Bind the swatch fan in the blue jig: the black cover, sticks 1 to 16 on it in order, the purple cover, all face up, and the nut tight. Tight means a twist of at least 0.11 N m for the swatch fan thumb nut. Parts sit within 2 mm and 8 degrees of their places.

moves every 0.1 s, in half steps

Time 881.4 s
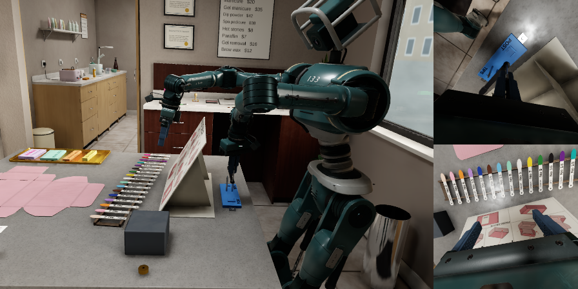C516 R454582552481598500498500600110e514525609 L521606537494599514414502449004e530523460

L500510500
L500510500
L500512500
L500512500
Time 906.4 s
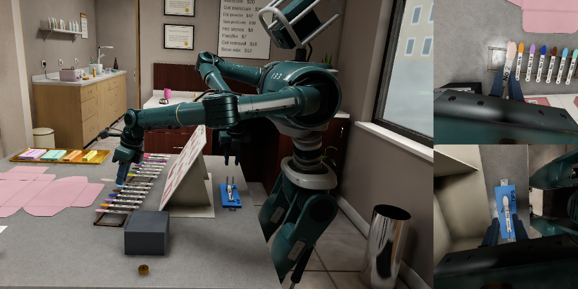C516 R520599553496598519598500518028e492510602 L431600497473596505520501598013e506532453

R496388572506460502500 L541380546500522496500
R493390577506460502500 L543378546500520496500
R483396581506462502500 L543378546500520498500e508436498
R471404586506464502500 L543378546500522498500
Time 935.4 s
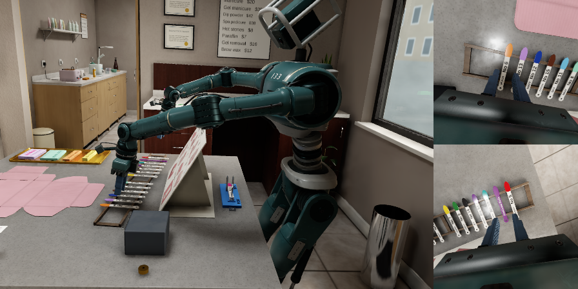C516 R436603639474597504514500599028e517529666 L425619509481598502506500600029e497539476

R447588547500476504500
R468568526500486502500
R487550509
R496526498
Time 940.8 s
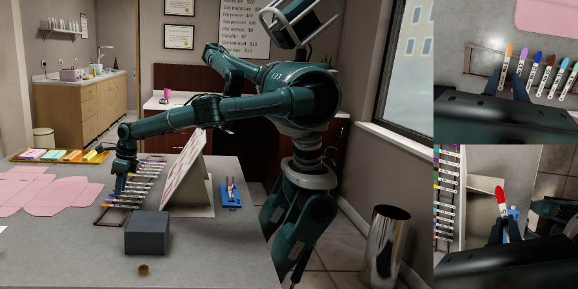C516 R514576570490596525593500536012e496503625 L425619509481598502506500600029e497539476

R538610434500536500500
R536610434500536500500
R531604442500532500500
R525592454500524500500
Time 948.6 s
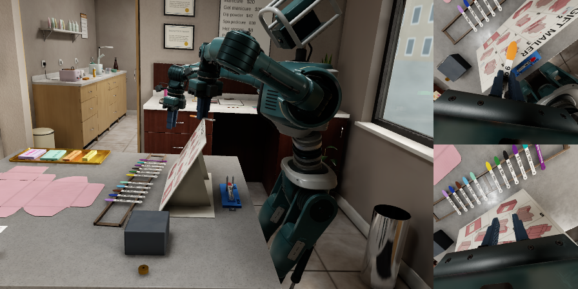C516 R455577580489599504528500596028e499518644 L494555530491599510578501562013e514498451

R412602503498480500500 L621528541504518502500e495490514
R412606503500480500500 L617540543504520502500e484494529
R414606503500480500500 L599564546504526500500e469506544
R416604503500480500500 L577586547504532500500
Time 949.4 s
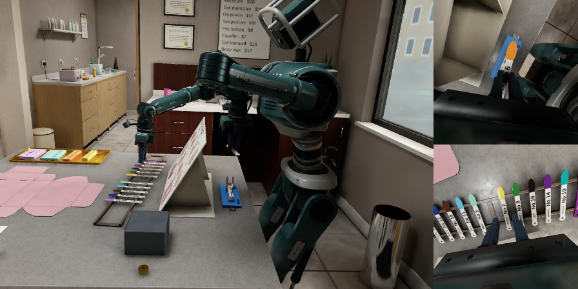C516 R427614583490600501506500600028e492540624 L521590547497598518598500520013e501510469

R498524496500498502500 L488614529502536500500e476576539
L489600523502526500500e484568533
L493574512502516500500
L496544504
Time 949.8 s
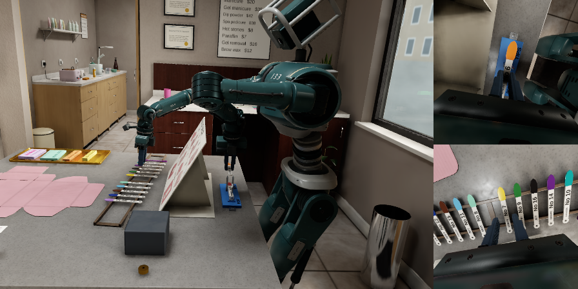C516 R427616582490599501505500600028e492542623 L519609551500598519600499503013e497523475

L498520500
hold
L500502500
hold
hold
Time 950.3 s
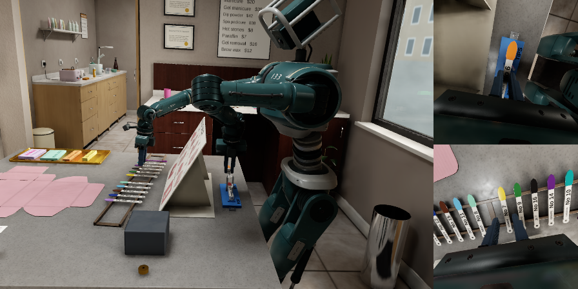C516 R427616582490599501505500600028e492542623 L519610551500598519600500504013e497525476

L504502496
L508506492
L511510487
L511510485
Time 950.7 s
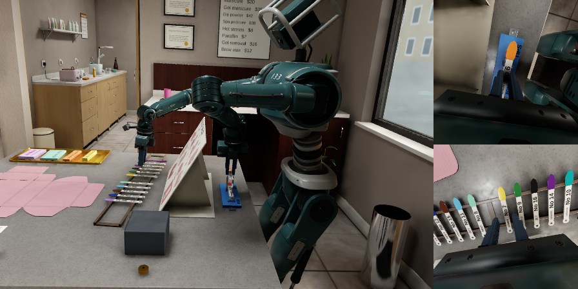C516 R427616582490599501505500600028e492542623 L521612549500598519600500504013e497526475

L509510489
L506508494
L502508498
L500508498
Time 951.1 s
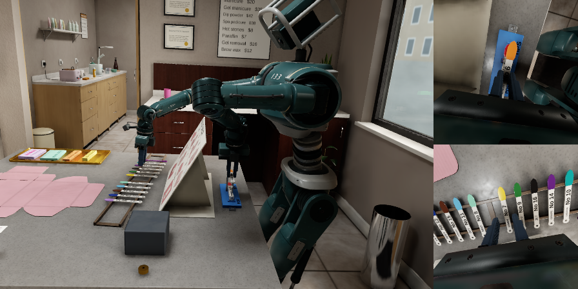C516 R427616582490599501505500600028e492542623 L522614548500598519600499504013e497528474

L500508500
L500508500
L500508500
L500508500
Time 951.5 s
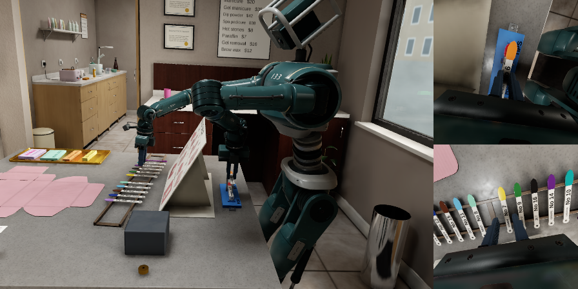C516 R427616582490599501505500600028e492542623 L522615548500598519600499504013e497529474

L500508500
L500508500
L500506500
hold
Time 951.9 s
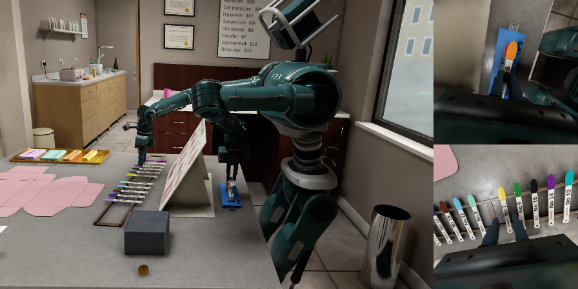C516 R427616582490599501505500600028e492542623 L522617548500598519600499504013e497530474

hold
hold
R500508500 L500508500
R500518500 L500518500
R500534500 L500532500
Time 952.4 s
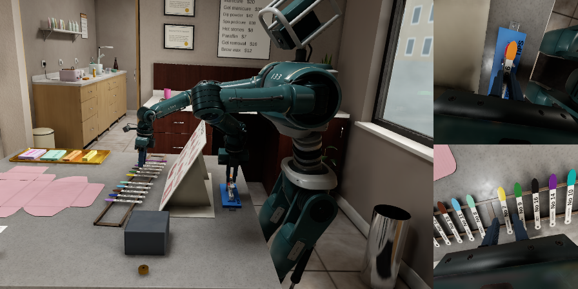C516 R427619582490599501505500600028e492543622 L522619548500598519600499504013e497531474

R500544498 L500540500
R502548498498502500500 L500536500
R502546498 L500524500
R500534500 L500512500
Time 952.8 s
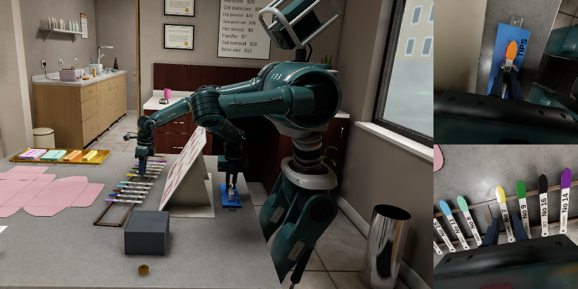C516 R427628582490599500506501600028e493548619 L522626548500598519600499504013e497536475

R500522500 L500504500500500502516
R500510500
L500500500500500500500
hold
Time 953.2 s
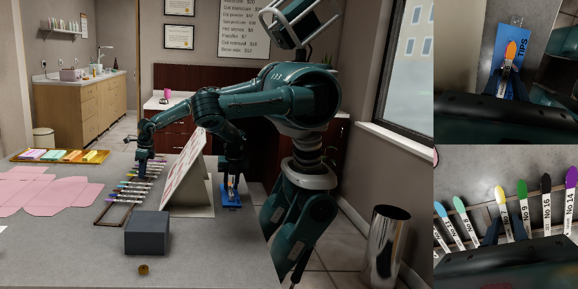C516 R427630582490599500506501600028e493550618 L522626548499598519600500504029e497537476

R500500500500500500472
hold
hold
hold
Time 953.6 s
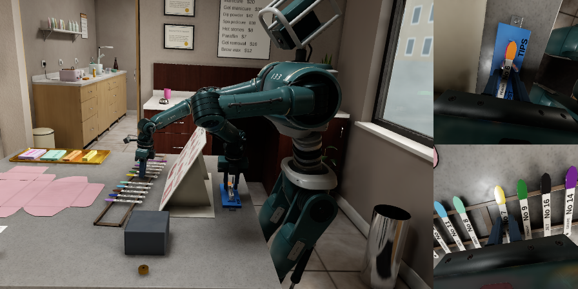C516 R427630582490599500506501600013e493550618 L522626548499598519600500504029e497537476

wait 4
L500498500
L500486500
L500468500
L500438500500498500500
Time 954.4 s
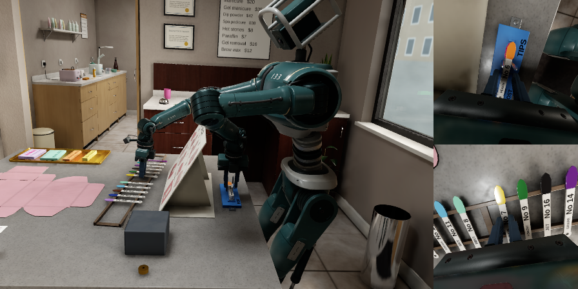C516 R427630582490599500506501600012e493550618 L522623548499598519600500504029e497535475

L500412500500496500500
L496390498500488500500
R500498500 L494380496502480500500
R500486500 L492372496504474500500
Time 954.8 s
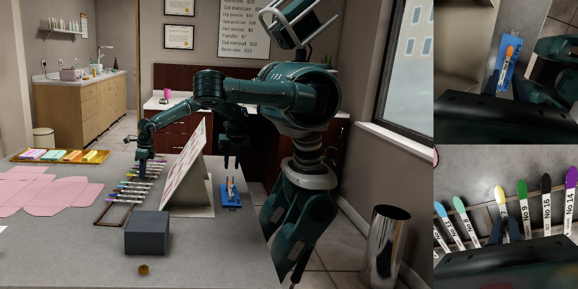C516 R427630582490599500506501600012e493550618 L521601547497598520599500512029e498520471

R504466500 L488370497502470500500e524416468
R516436499500506500500 L480370493502466500500e532416468
R534410498500512500500 L469376490502462500500e538424464
R556394497500520498500 L445388483502456500500
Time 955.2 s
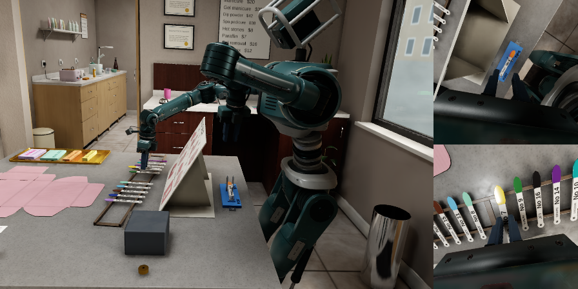C516 R430618582489599501510501599012e493542626 L516574546492598521594500535029e505503463

R574390494500526496500 L420406477500452500500
R580388491500530494500 L394434468500450500500
R582390491500530494500 L382466463500450498500e517496475
R582388491500530494500 L373494458498452498500e505506486
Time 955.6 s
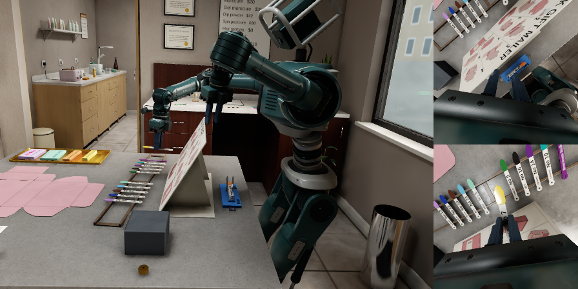C516 R446595580492600502529501596012e496529638 L496560540486598517576499565029e510499456

R582388493500530496500 L373510458498456498500e496514496
R582386491500530496500 L377526453498458500500e492524496
R584390491500530496500e517440521 L381540449500460502500e490528499
R589396489500532496500e519440519 L388556445500462502500
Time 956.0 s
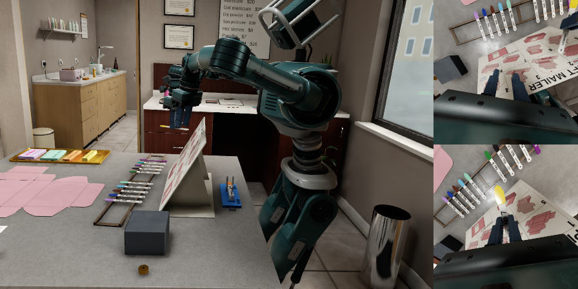C516 R463572578494600503549500587012e500517644 L471564530483598511553499585029e509503456

R597408488500530498500 L396568442500466504500
R614438489502528504500 L406580442500470504500
R626470488506526508500 L414586441502472506500
R629502486511522509500 L418592441502474506500
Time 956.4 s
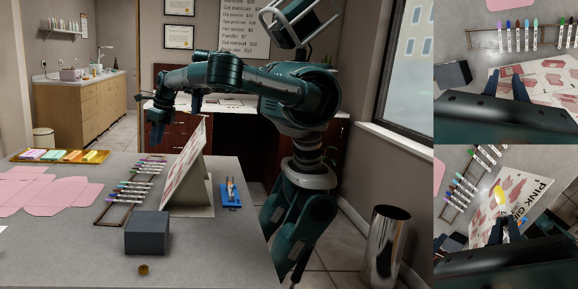C516 R483559576492600505564501577012e503508646 L453577520480598508534499594029e506512455

R625530480511522509500e485476459 L420594439500474506500
R615558473508528506500e474484433 L420594441500476506500
R602578462504538502500 L422592443500476506500
R581596449500546498500 L431590448500478506500
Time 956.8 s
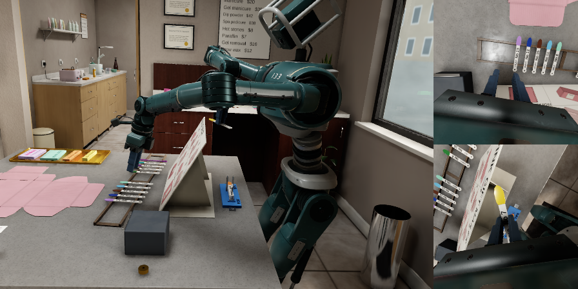C516 R510569570488598515579500561012e498505634 L435598506475597504514499599029e503523458

R559608440496552496500 L443584459500482506500
R542612435492558496500 L467566478
R534614434490558497500 L486546493498498502500
R528610438490552497500 L498522500
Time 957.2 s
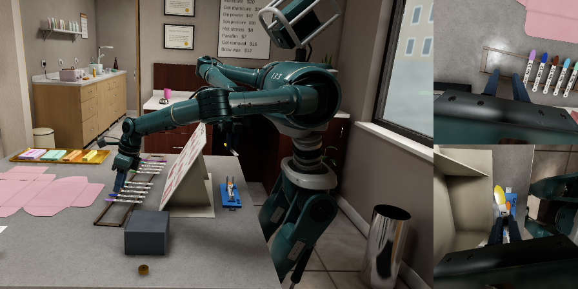C516 R519592557496599514597500525012e490518614 L427612500473596502506500600029e501532462

R523600449492542498500e493568444 L500508500
R512574469494526500500
R505548486
R500522496498502500500
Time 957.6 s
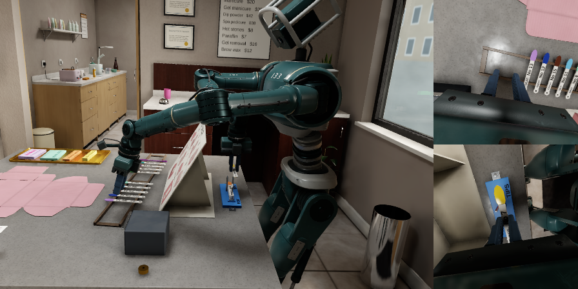C516 R522608549499599511600500505012e490529606 L427613500473596502506500600029e501533462

R500508500
hold
hold
R494504494500502500500
